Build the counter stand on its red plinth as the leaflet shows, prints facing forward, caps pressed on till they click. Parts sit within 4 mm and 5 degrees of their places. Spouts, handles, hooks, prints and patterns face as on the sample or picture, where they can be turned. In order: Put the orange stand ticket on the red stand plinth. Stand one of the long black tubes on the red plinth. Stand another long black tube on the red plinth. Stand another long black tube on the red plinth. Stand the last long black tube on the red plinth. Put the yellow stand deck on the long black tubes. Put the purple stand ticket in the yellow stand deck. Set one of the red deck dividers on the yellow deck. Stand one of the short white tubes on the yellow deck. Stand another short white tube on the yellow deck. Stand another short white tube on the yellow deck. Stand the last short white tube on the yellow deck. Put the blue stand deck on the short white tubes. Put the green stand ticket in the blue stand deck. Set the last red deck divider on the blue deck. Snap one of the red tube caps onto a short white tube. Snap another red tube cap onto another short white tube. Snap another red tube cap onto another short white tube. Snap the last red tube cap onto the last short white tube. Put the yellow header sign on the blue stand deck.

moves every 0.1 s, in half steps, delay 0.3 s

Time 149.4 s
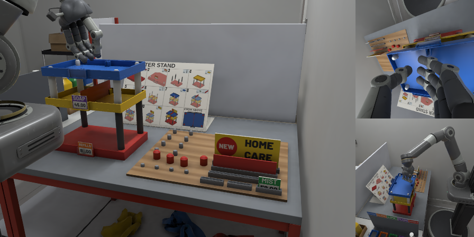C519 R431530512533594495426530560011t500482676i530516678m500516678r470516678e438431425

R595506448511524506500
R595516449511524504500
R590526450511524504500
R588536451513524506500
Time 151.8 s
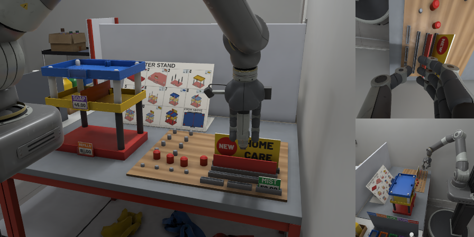C519 R546584447507598517526482595011t500482676i530516678m500516678r470516678e482460382

R522544491
R507522498
hold
R500500500
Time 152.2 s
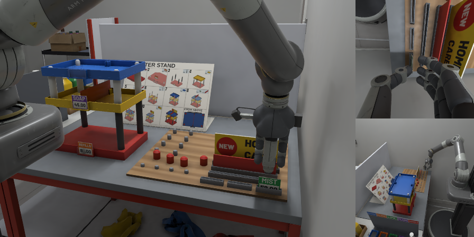C519 R558597440505598518532481593011t500482676i530516678m500516678r470516678e490472380

hold
hold
R500498500
hold
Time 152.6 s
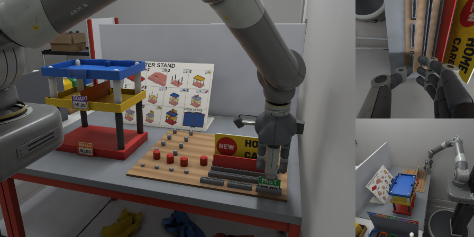C519 R559599440506598518531481593011t500482676i530516678m500516678r470516678e491472381

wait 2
Re503512480
Re506526464
Re506530458
Re506534458
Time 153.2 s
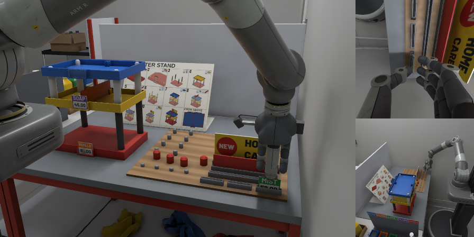C519 R559599440506598518531481593011t500482676i530516678m500516678r470516678e491473379

Re505538460
Re505540460
Re504542461
Re504544463
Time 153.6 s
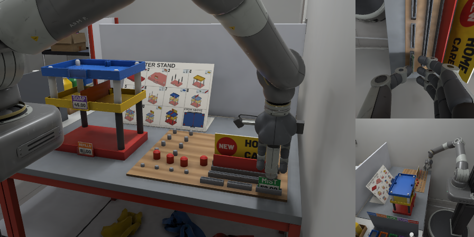C519 R559599440506598518531481593011t500482676i530516678m500516678r470516678e492481370

Re503548465
Re501550465
Re501554466
Re501558471
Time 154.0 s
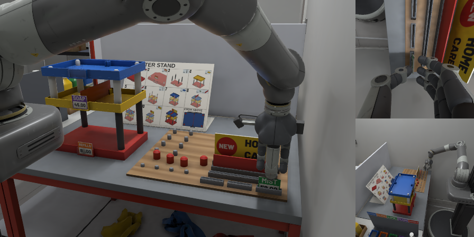C519 R559599440506598518531481593011t500482676i530516678m500516678r470516678e493491362

Re500556475
Re500550481
hold
hold
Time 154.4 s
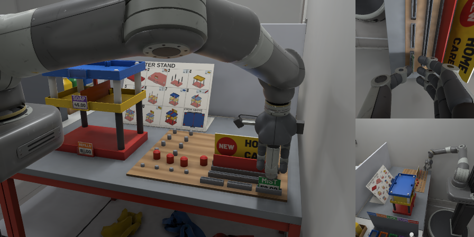C519 R559599440506598518531481593011t500482676i530516678m500516678r470516678e493503355

hold
hold
R499514502
R499528504502502501500
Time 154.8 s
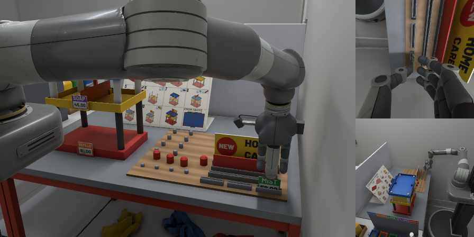C519 R559599440506598518531481593011t500482676i530516678m500516678r470516678e493506354

R499532504
R500526500e501520498
R500514500
hold
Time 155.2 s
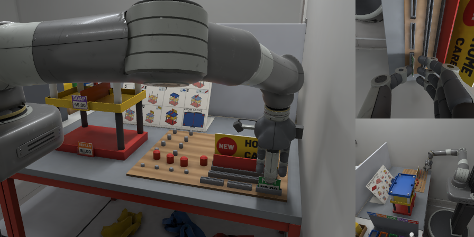C519 R559604440506598518532481593011t500482676i530516678m500516678r470516678e494509354

R498500499
hold
Rt500504500i500495500m500495500r500496500
R500500500r500495500
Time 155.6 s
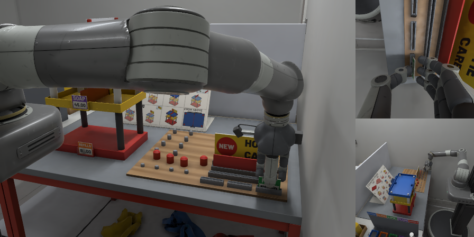C519 R559606440506598518532481593011t500482676i530516678m500516678r470516678e494511354

Rt500504500i500494500m500494500r500495500
Rt500505500i500494500m500494500r500495500
R500496500r500495500
R500482500t500502499i500498499m500498499r500499499
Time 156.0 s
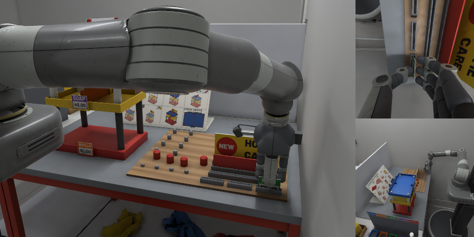C519 R559606440506598518532481593003t500485676i530511678m500511678r470512678e494511354

R497466501t500507497i500497498m500496498r500497498
R488448504t500512494i500494497m500494497r500495497
R475438511t500514493i500494497m500493496r500494497e492464493
R454434523t500514494i500493497m500492497r500493498e489462490
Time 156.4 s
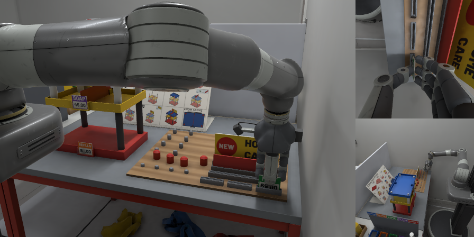C519 R558602440506598518532481593000t500486676i530509678m500509679r470509678e493508354

R437434532m500492497r500493498e487460489
R425436536e487458494
R422442537r500493497e488458498
R422444537e487456500
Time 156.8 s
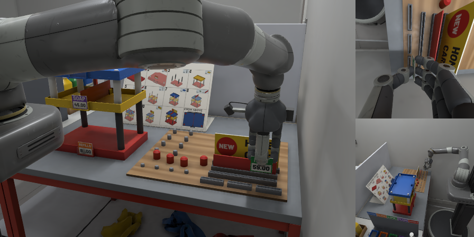C519 R549588445506598518532480593000t500487675i530508678m500508678r470509678e491499352

R420446537e489460503
R420446539e491464508
R420446539e494468513
R422444539499500502500e495468515
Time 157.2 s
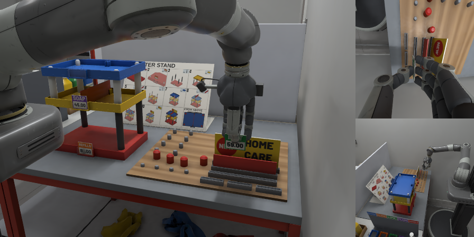C519 R531575453507598518532480593000t500487675i530508678m500508678r470509678e488490351

R420444539e496468518
R420446539e496468520
R422446537e496468526
R422446537499498502500e497470527
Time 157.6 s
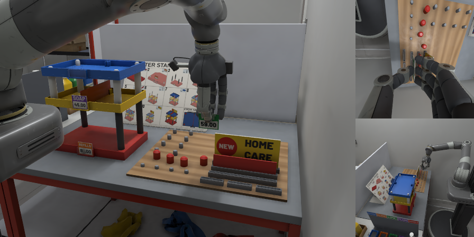C519 R513563462506598518533481593000t500487675i530508678m500508678r470509678e486482354

R420446539e498470531
R420446539e497470533
R422446539e498470537
R422446539e497468541
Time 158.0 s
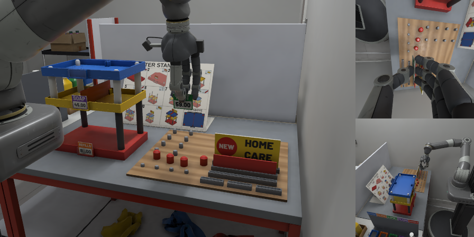C519 R496550470506598517532481593000t500487675i530508678m500508678r470509678e485474360

R420446539499500502500e496468543
R420446539e495470547
R420448539e494470551
R418452538e493470552
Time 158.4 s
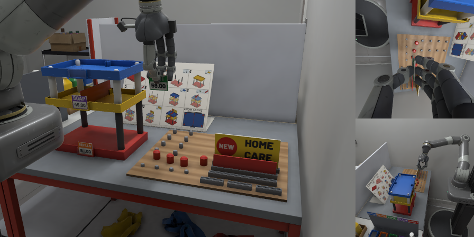C519 R478538479506598517532482593000t500487675i530508678m500508678r470509678e484467369

R415456539e491470558
R413466540e490472562
R410474542e488474568
R406480540e485476571
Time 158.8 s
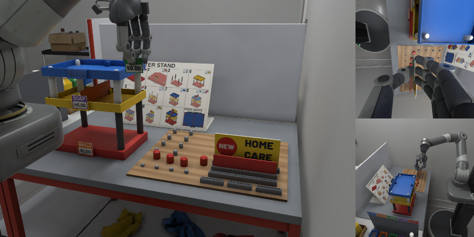C519 R459527487506598517532482593000t500487675i530508678m500508678r470509678e482460381

R405486538e482478572
R404490535499500502500e480478573
R404496535e475480574
R404504535e473484573
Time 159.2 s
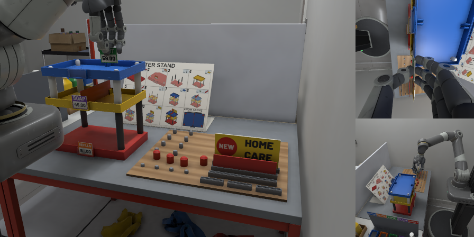C519 R439523496506598517532482593000t500487675i530508678m500508678r470509678e479453397

R411514532e472488571
R441524520e485498552
R472530509
R493522502
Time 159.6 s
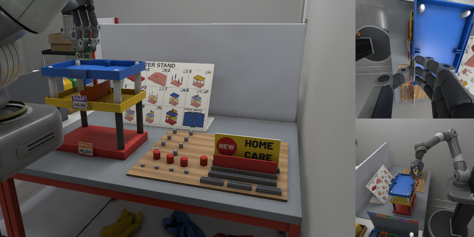C519 R417523504506599516532483593000t500487675i530508678m500508678r470509678e472449414

R498508499
hold
hold
R502500501
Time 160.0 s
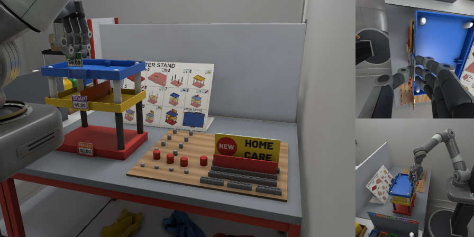C519 R413528505505599516532483593000t500487675i530508678m500508678r470509678e471450418

hold
hold
hold
R504510501496500499500
R508522503494502500500
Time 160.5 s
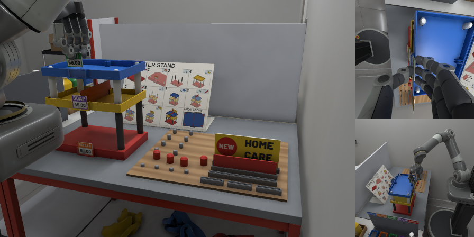C519 R413528506505599516532483593000t500487675i530508678m500508678r470509678e472450418

R505526504
R502528501i500494498
R499530497
R498530499
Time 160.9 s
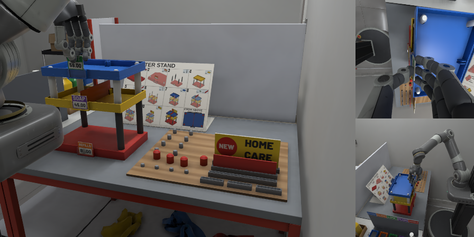C519 R414531506505599514533485593000t500488675i530508678m500508678r470509678e472450420

R498520499
hold
hold
hold
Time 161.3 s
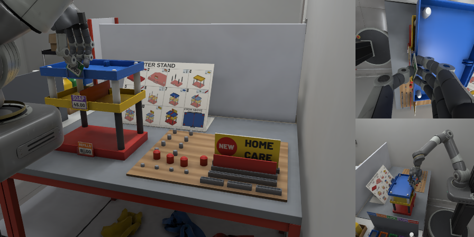C519 R414536506505599514533485593000t500488675i530509678m500509678r470509678e472451421

Rt500506498i500496499m500495498r500497499
Rt500499500i500499500m500499500r500499500
Rt500498500i500501500m500501500r500501500
Rt500497500i500503500m500503500r500503500
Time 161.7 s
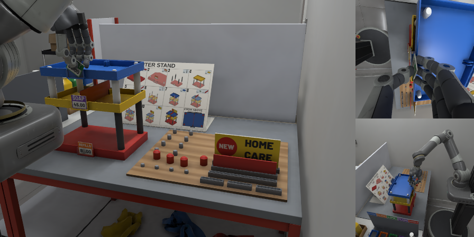C519 R414536506506599514533485593000t500488675i530509679m500509678r470509678e472451421

Rt500497500i500504500m500504500r500504500
Rt500495500i500507500m500507500r500506500
Ri500506499r500505500
Rt500498500i500504499
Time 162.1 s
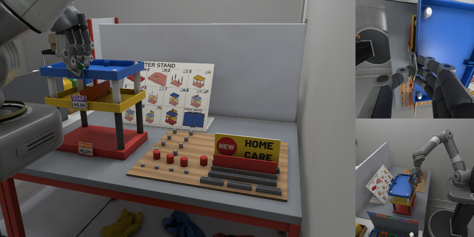C519 R414537506505599514533485593004t500485675i530512679m500512679r470511678e472452421

hold
Rm500500499r500501500
R500486500t500499500
R502464501e496494492
